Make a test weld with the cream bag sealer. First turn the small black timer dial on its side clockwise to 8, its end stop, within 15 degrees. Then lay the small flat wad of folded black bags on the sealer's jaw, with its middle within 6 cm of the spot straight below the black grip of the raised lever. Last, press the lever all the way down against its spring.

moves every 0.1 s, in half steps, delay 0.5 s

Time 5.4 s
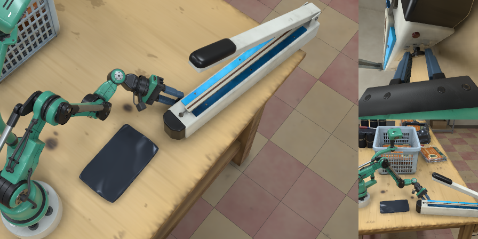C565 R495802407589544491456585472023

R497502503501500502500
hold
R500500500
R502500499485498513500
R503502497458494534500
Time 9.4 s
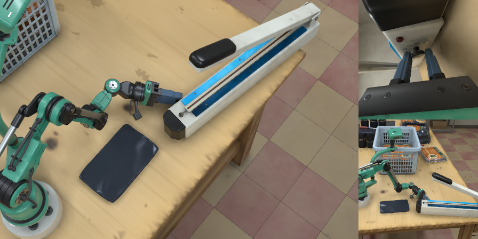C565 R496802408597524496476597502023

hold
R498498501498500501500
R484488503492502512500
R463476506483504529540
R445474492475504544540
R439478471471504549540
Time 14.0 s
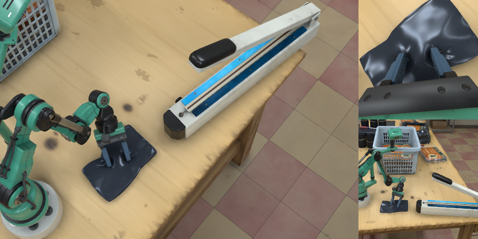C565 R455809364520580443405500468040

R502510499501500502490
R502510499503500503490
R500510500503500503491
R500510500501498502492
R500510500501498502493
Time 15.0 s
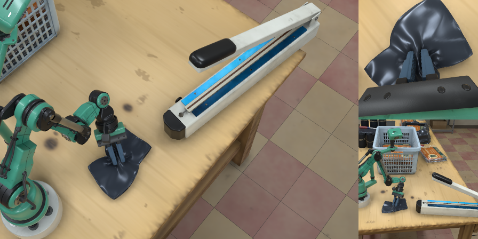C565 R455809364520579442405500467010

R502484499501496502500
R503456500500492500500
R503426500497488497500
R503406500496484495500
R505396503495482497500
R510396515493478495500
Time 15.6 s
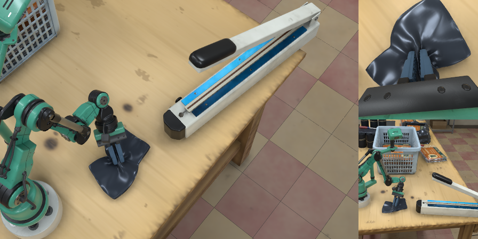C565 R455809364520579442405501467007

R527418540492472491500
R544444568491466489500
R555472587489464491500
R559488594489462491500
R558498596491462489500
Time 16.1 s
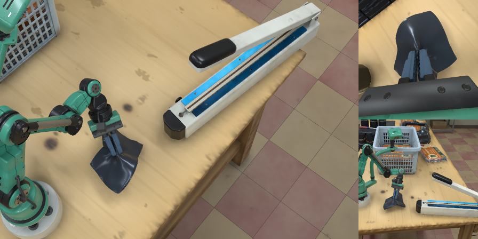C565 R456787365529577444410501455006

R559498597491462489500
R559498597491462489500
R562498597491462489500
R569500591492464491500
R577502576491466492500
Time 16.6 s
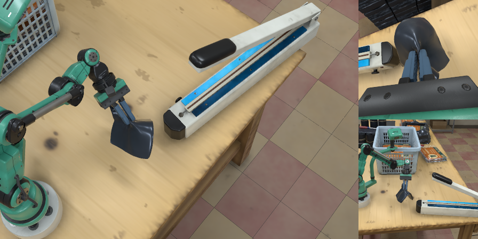C565 R466777381549570448426503433005

R590504548493474492500
R598508518496482495500
R600518489
R589528474
R568538472
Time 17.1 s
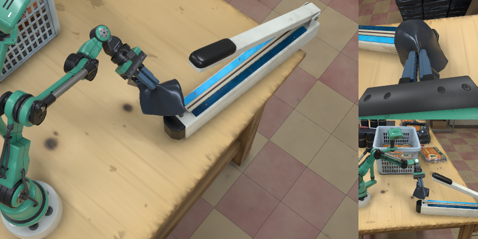C565 R482776406570561463451502413005

R550544478
R535542485
R523532490499500498540
R513518494499500498540
R505508496500500500540
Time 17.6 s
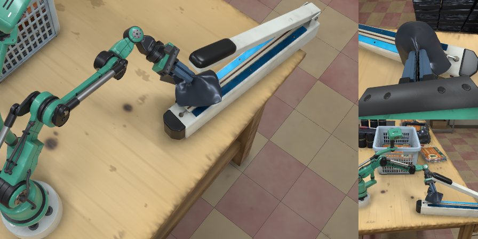C565 R505780410576558470464500407005

R500504500502500499540
R500500500502500499525
R500500500500500500500
R500500500
hold
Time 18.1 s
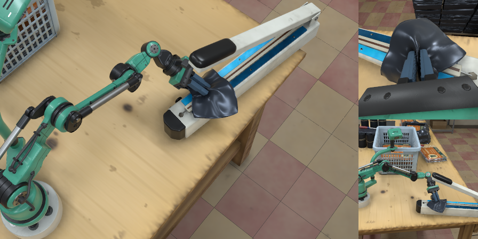C565 R514788406576557470464500407018

hold
R496496501
R480474507
R462448515500500500460
R445432522500500500460
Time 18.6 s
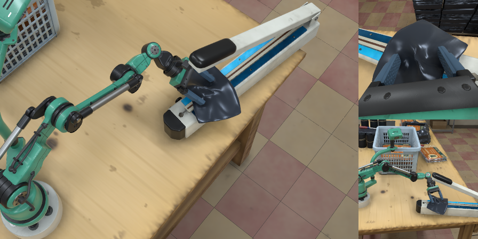C565 R514788406576557471464500407064

R437426526500500500460
R439420524500498500460
R448414522500494500469
R465404518500488500500
R485402510498482501500
R502396506498478501500
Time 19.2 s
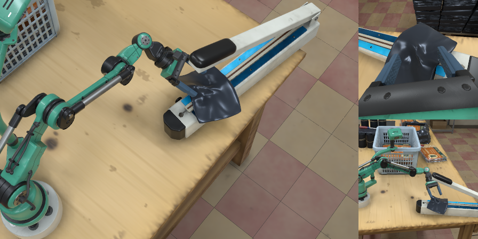C565 R507779409577557471464500407052

R515396502501474502500
R530398498501470502500
R542406493500464500500
R562440485500458500500
R581476480500452503500
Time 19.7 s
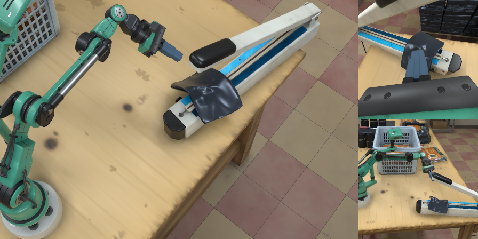C565 R495756414578558477472500404000

R581500477500456503500
R567510479500464500500
R539510487500478500500
R514504495
hold
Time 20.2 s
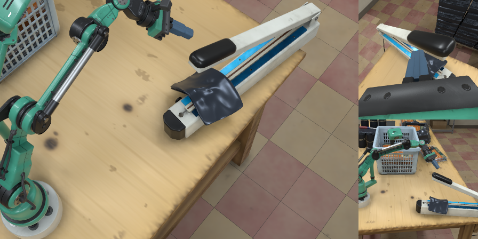C565 R504733413581559500501500400000

hold
R500500500
hold
R496516495
R487536488
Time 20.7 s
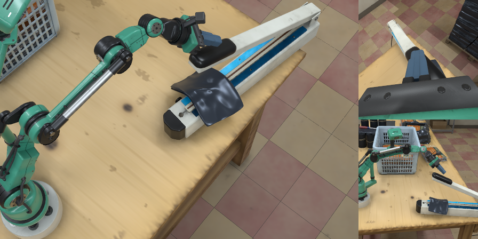C565 R518734409577560521526500404000

R478560482
R472580477
R472592477
R473596478
R478596482
R481596485
R488582489
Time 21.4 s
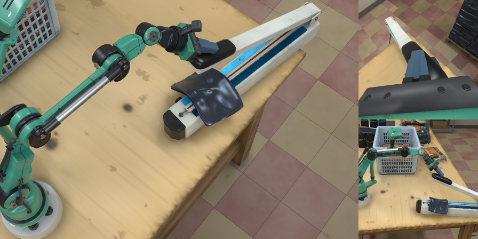C565 R515741407577560521526500403000

R491568492
R496550495
R499536498
R500526500
R500520500
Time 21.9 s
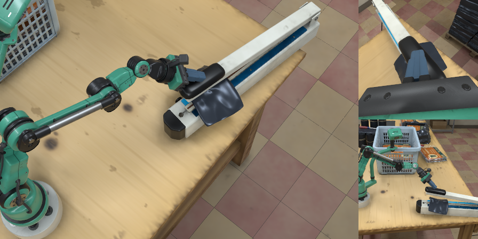C565 R509764402577560521526500403000

R500516500
R501514502
hold
hold
R503510500
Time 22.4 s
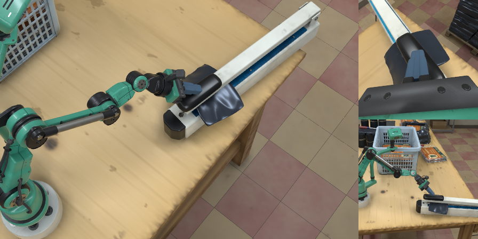C565 R508776400577560521526500403000

R503508500
R505490503
R509464508
R515432511
R518408514
R520396517
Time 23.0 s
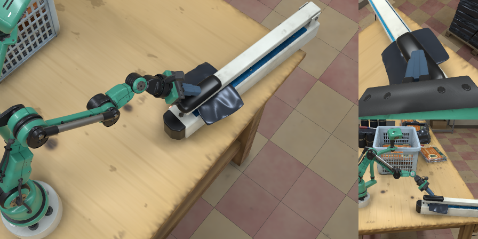C565 R507777400578559521526500404000

R526394520
R530396525
R531394526500500500540
R510402520500500500540
R481414509500500500540
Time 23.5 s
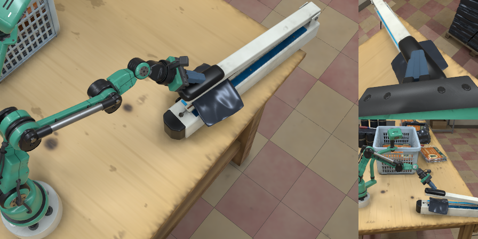C565 R510761402577560521526500403000

R445438495502500499540
R418456482502500499540
R412472479500500500540
R419480478500500500538
R451488487
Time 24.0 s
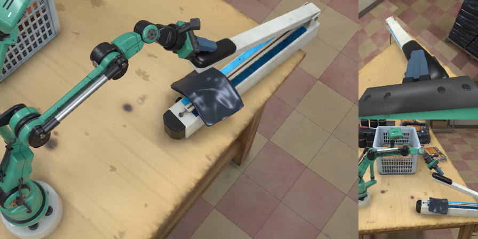C565 R515736408577561521526500403000

R482494495
hold
R500500500
hold
hold
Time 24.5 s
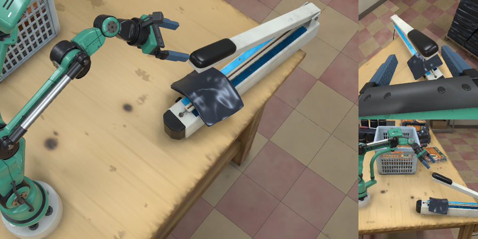C565 R495726403577560521526500403076

hold
hold
hold
hold
hold
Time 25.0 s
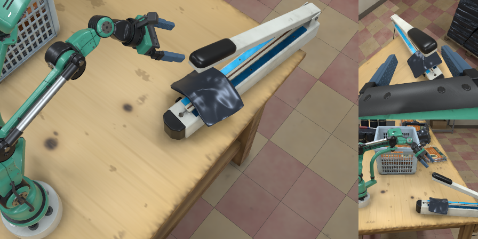C565 R494726403577560521526500403076

hold
hold
hold
hold
hold
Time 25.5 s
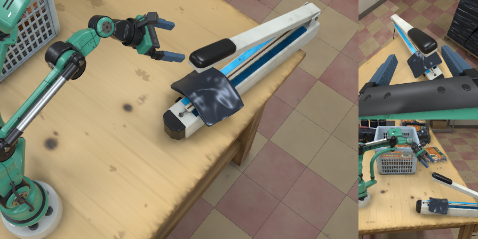C565 R494726403577560521526500403076

done
